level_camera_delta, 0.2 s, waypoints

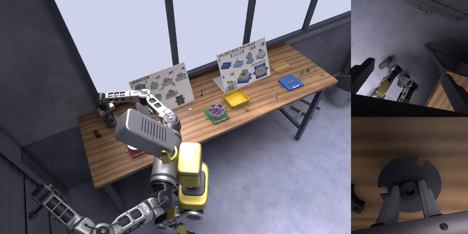R -582 1311 1108, 0 100 0, 82 0 57, 29. L -599 1085 382, 0 100 0, -51 0 86, 110. Base. Camera 1371, -7 77 64, 100 9 0

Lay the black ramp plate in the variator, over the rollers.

R525431498500500500490 L500501501
